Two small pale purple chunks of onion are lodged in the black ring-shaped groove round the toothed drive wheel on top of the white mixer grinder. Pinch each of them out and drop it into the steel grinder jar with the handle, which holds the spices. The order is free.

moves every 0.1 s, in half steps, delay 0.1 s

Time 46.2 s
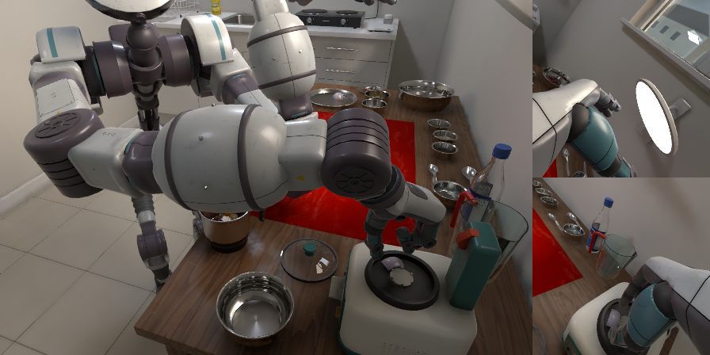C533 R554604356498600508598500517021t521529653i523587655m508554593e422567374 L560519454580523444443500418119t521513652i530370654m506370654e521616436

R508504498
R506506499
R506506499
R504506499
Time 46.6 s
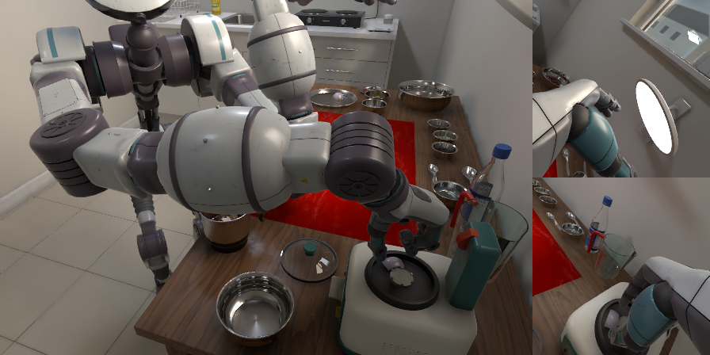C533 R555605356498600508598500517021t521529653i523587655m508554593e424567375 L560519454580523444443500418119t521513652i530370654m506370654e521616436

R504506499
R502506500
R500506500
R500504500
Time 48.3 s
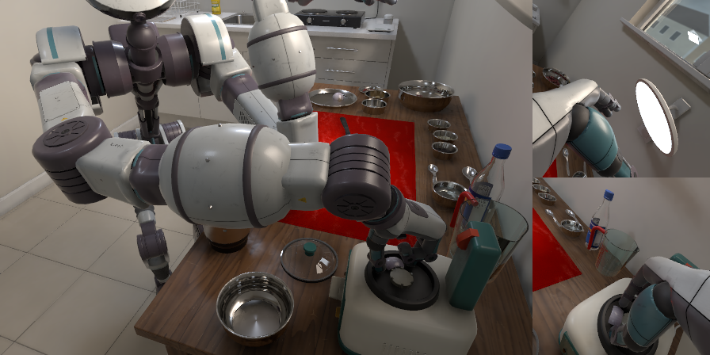C533 R556612356500600509598498517021t521529653i523587655m508554593e423570375 L560519454580523444442500418119t521513652i530370654m506370654e521616436

R500506500
hold
hold
hold
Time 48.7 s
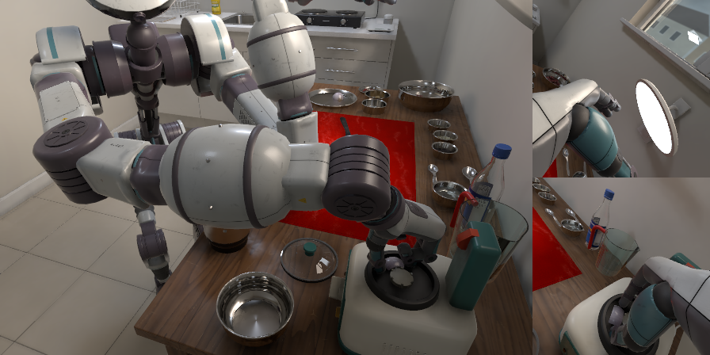C533 R556612356500600509598499517021t521529653i523587655m508554593e424571375 L560519454580523444442500418119t521513652i530370654m506370654e521616436

hold
R500506500
hold
hold
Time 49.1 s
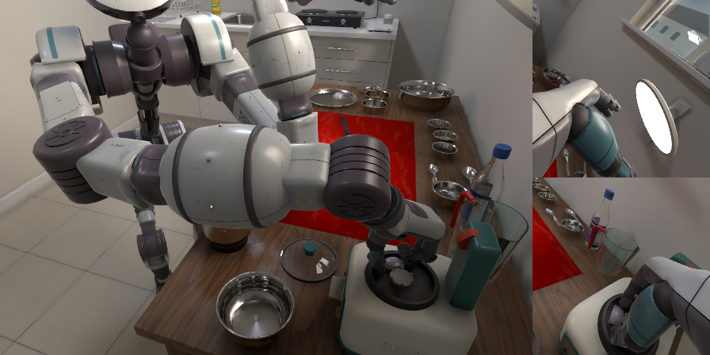C533 R556612356500600509598499517021t521529653i523587655m508554593e424571375 L560519454580523444443500418119t521513652i530370654m506370654e521616436

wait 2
Rt500501500i500498500
Rt500503500i500497500m500500499
R502506500t501507499i501494499m500500496
Rt500501500i499500500m500500499
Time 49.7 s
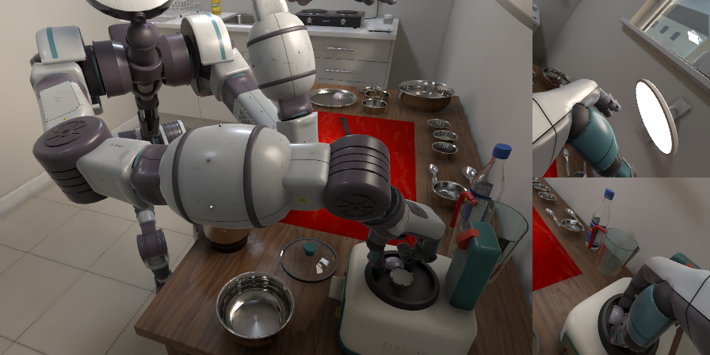C533 R556612356500600509598499517019t521530653i523585655m508554593e424571375 L560519454580523444442500418119t521513652i530370654m506370654e521616436

Ri499501500m500500501
hold
Ri500501500
R500506498
hold
R500504500500500500500
R500502502499500504500t500498501
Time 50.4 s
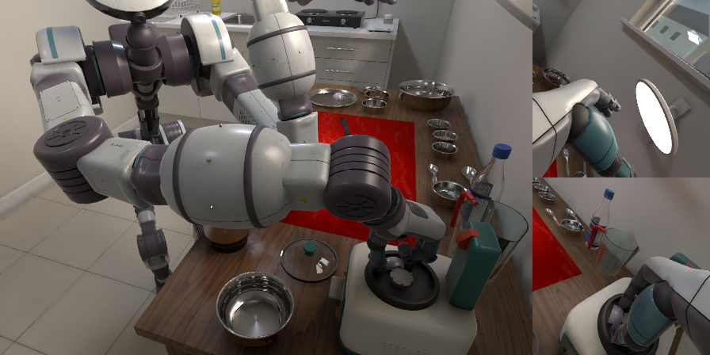C533 R556612355500600509598499517018t522531653i523586655m508554593e424571375 L560519454580523444443500418119t521513652i530370654m506370654e521616436

R500498502499500506500
R501498504499500504500
hold
R498502500t500501499
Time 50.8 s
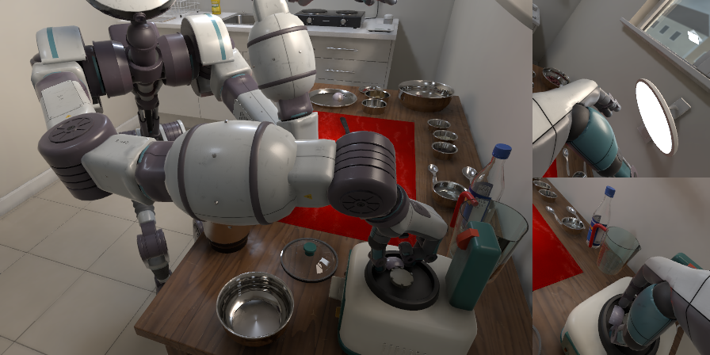C533 R556612356497600508598502517020t521530654i523585655m508554593e425569376 L560519454580523444443500418119t521513652i530370654m506370654e521616436

hold
R500500500
hold
hold
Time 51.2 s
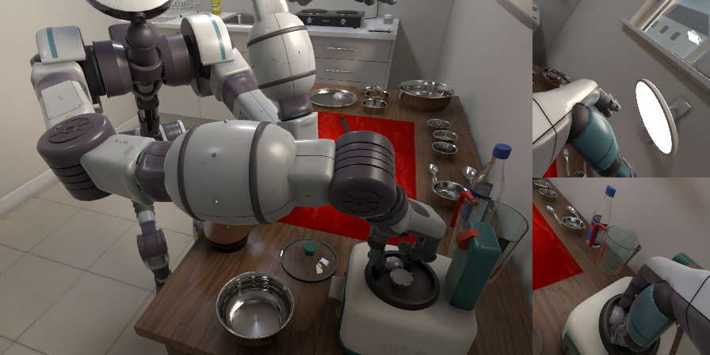C533 R556612356497600508598502517018t521531653i523585655m508554593e425569376 L560519454580523444443500418119t521513652i530370654m506370654e521616436

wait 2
Rt500501500i500499500
Rt500500501i499500500
Rt500503500i500497500m500500498
Rm500500496
Rt500502500i500499500m500500501
Rt500502500i500499500m500500502
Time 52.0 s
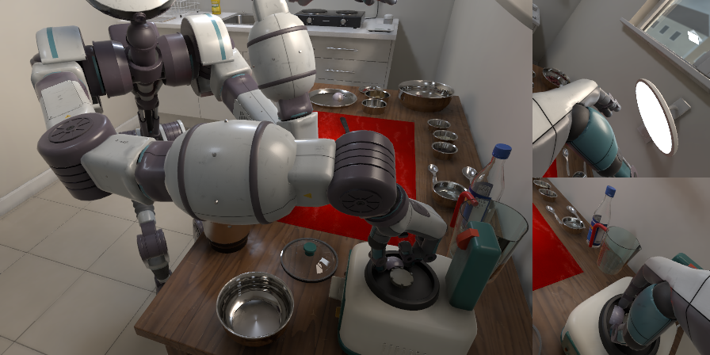C533 R556612356497600508598502517017t521532653i523584655m508554591e425569376 L560519454580523444443500418119t521513652i530370654m506370654e521616436

Rt500503499i500497499m500500499
Rt500504499
Rm500500496
Rm500500497
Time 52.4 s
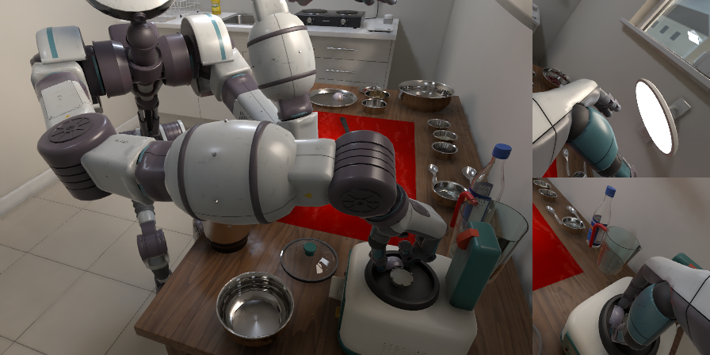C533 R556612356497600508598502517015t521533653i523583654m508554590e425569376 L560519454580523444442500418119t521513652i530370654m506370654e521616436

Rm500500497
hold
hold
R500496500
R500490500
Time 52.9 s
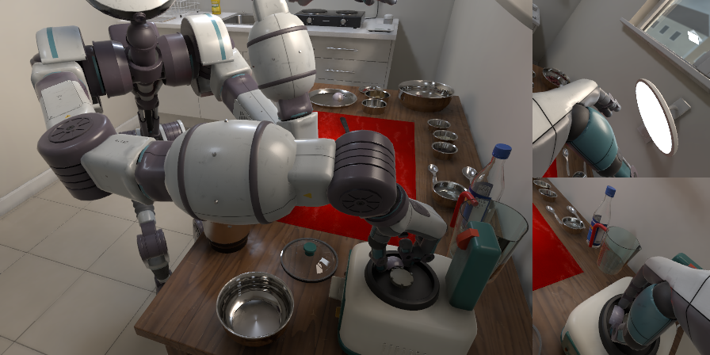C533 R556612356497600508598502517015t521533653i523583654m509554586e425569376 L560519454580523444442500418119t521513652i530370654m506370654e521616436

R500482500
R500478500m500501499
R500472500i500499500
R500470500t500498501i500502501m500500507
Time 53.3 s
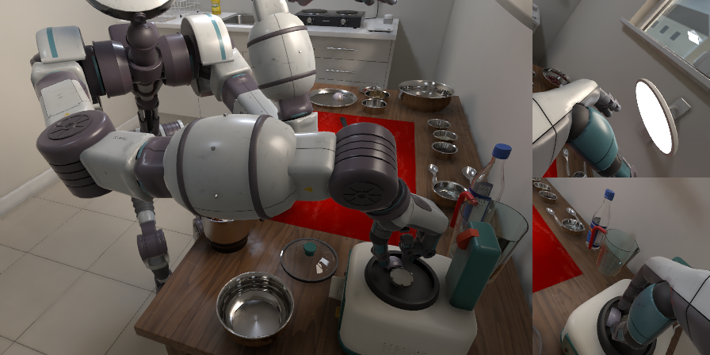C533 R556609356497600508598502517012t521536652i523582654m509554586e425568376 L560519454580523444443500418119t521513652i530370654m506370654e521616436

R500478500t500499501
R500490500500500502500t500502500i500499500m500500504
Rt500501500i499500500m500500502
Rt500499500i500499500m500500501
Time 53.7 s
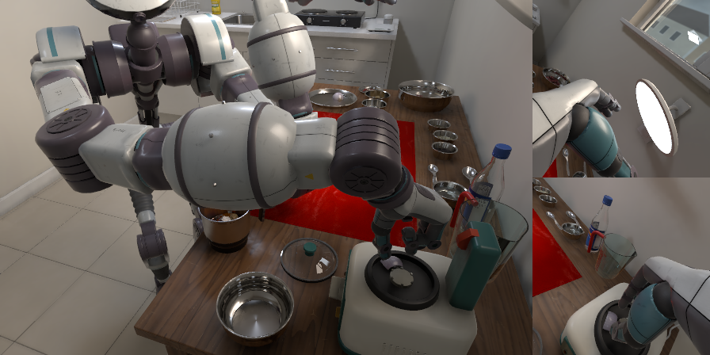C533 R556604356496600508598502517013t521535653i523583655m509554592e426566376 L560519454580523444443500418119t521513652i530370654m506370654e521616436

hold
hold
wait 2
Rt500493501i499506501
Rt500479503i499519503
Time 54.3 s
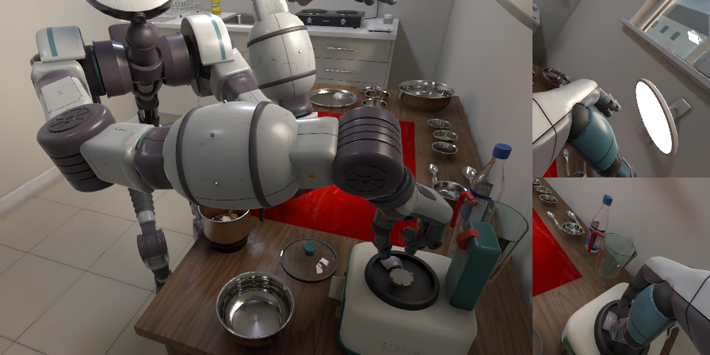C533 R556604356496600508598503517013t521534653i523582655m509554593e426565376 L560519454580523444442500418119t521513652i530370654m506370654e521616436

Rt500469502i498536501
Rt500460498i499535498
Ri500521497
Rt500483496i500514496
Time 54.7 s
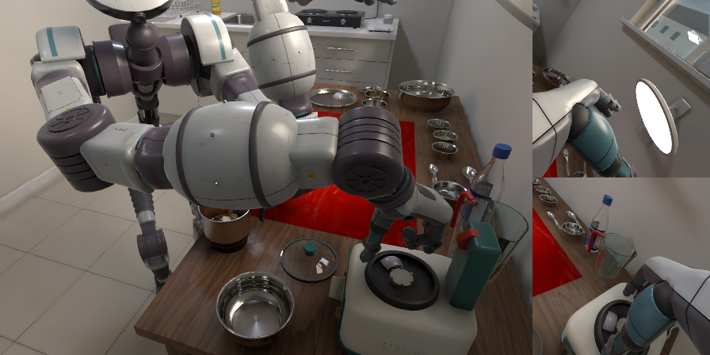C533 R556604356496600508598503517070t521497655i521620656m509554593e426565376 L560519454580523444442500418119t521513652i530370654m506370654e521616436

hold
hold
hold
hold
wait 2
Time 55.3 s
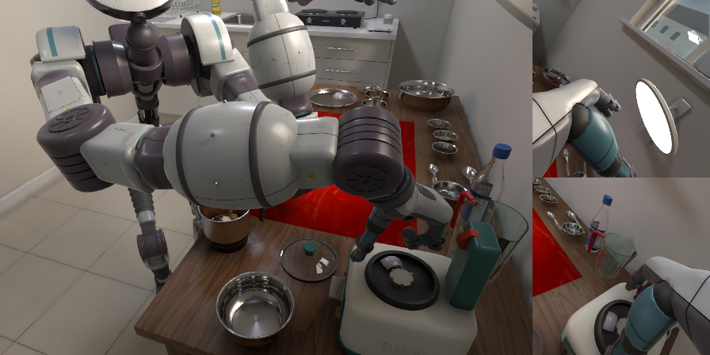C533 R556604356496600508598503517085t521487652i521630652m509554593e426565376 L560519454580523444442500418119t521513652i530370654m506370654e521616436

R498500500t500505502i500494502
R494502501t500509501i500489502
R492502502t500512501i500486502
R492502502t500512500i500487500
R495502503500500498500t500511500i500489500
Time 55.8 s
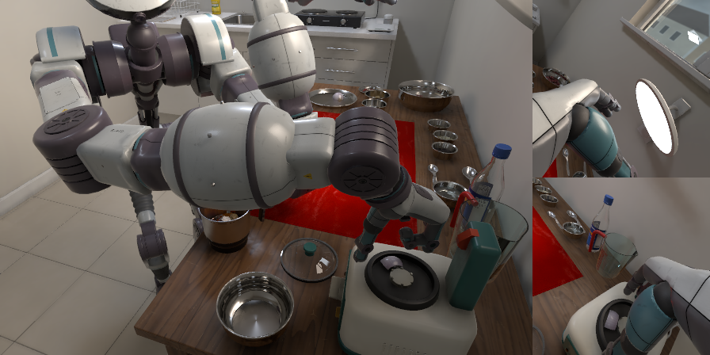C533 R555605356496600508598503517068t521497653i521617655m509554593e425566375 L560519454580523444442500418119t521513652i530370654m506370654e521616436

R495502503t500511500i500490500
R493502504t500510499i500490495
R493502504t501510494i501490489
R495502503t502511486i502490484
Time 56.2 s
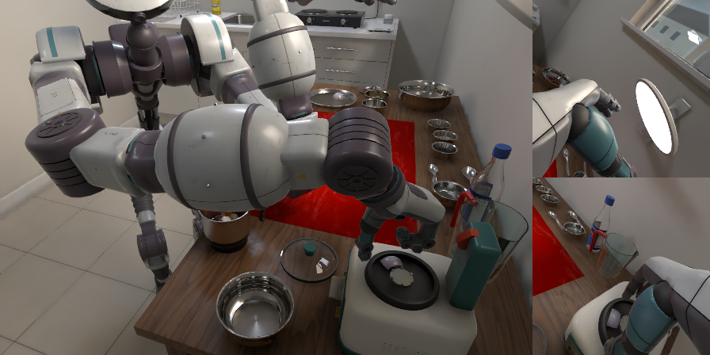C533 R554605357497600508598502517050t521509653i521604654m509554593e423567374 L560519454580523444442500418119t521513652i530370654m506370654e521616436

R494502501t503511482i503491485
R495502503i502491491
R493502504t501506493i501496497
R493502504500500498500t500505498i501497500
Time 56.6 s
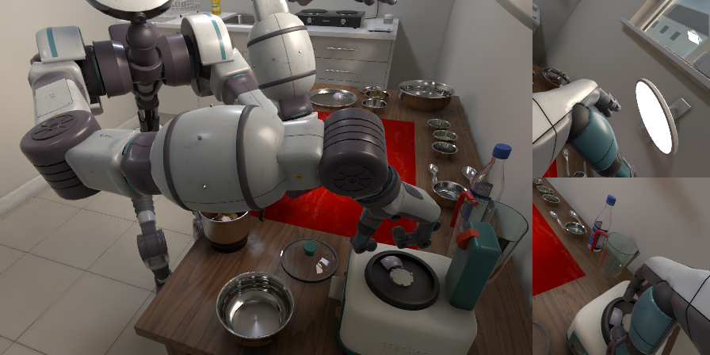C533 R552605358497600508598502517028t525523635i525590635m509554593e421567373 L560519454580523444442500418119t521513652i530370654m506370654e521616436

R494502501i500496500
R495502503
R495500503
R492502502t500504499
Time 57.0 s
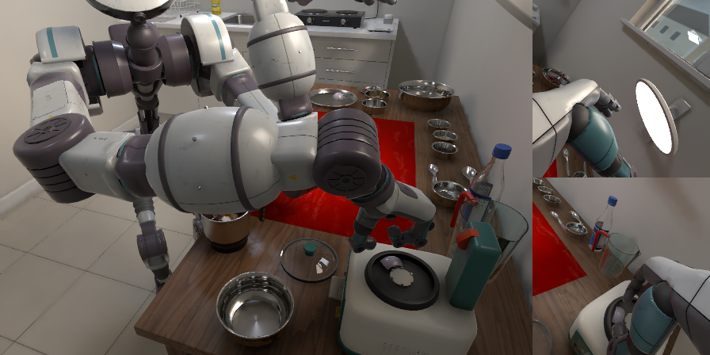C533 R551606358498600508598501517022t524527634i525586635m509554593e419568372 L560519454580523444442500418119t521513652i530370654m506370654e521616436

R492502502t500502499i500498499m500500499
R495502503t500500499i500501500m500501500
R495500503500498498500t500499500i500501500
R495500503t500501500m500500501
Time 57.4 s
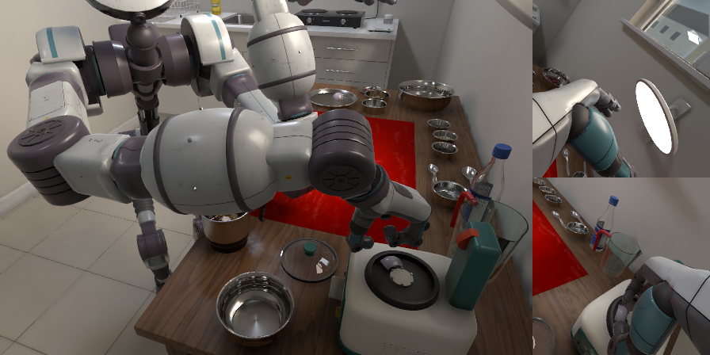C533 R550606359498600508598501517020t524529633i525585635m509554593e417568371 L560519454580523444442500418119t521513652i530370654m506370654e521616436

R493502504
R495502503
R494502501
R494500501
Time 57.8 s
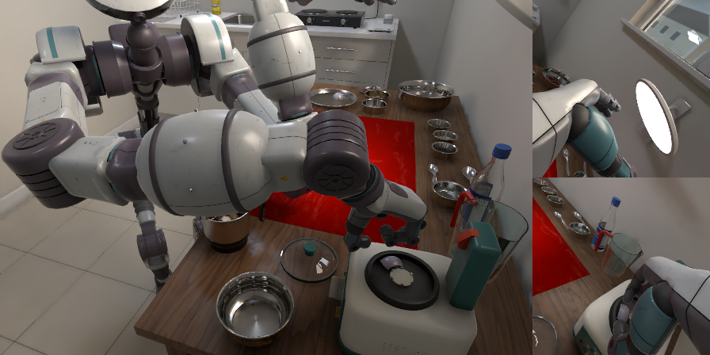C533 R548606360499600507598500518019t524531633i525586635m509554593e415569370 L560519454580523444442500418119t521513652i530370654m506370654e521616436

R493500504
hold
hold
hold
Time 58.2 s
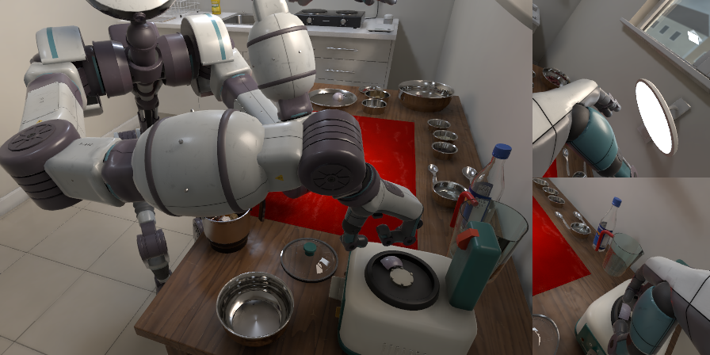C533 R547606360499600507598500518019t524531633i525586635m509554593e414569369 L560519454580523444442500418119t521513652i530370654m506370654e521616436

R500516500
R498528500
R496534499e493514498
R498528499e491508498
R500520498
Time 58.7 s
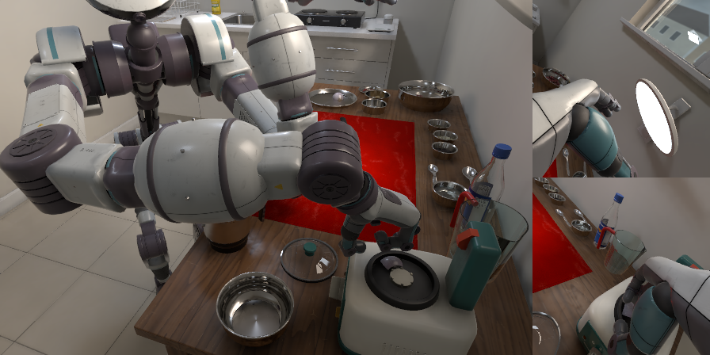C533 R547611360498600507598500518019t524531633i525586635m509554593e413572369 L560519454580523444442500418119t521513652i530370654m506370654e521616436

R500512500
R501504498
R502502493
R504502493
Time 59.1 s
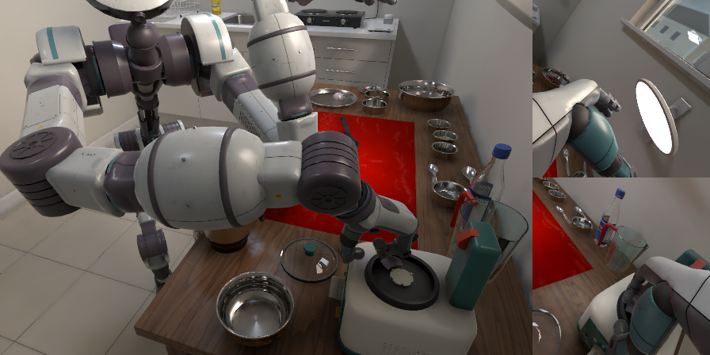C533 R547614360498600507598500518019t524531633i525586635m509554593e413573369 L560519454580523444442500418119t521513652i530370654m506370654e521616436

R504502493
R502500493
R502500493
R501496496
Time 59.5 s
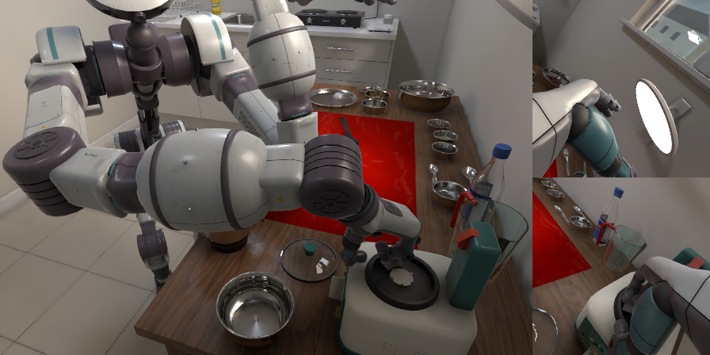C533 R548614358498600507598500518019t524531633i525586635m509554593e414573370 L560519454580523444443500418119t521513652i530370654m506370654e521616436

R501492498
R502484500
R506482499
R525488494498490499500
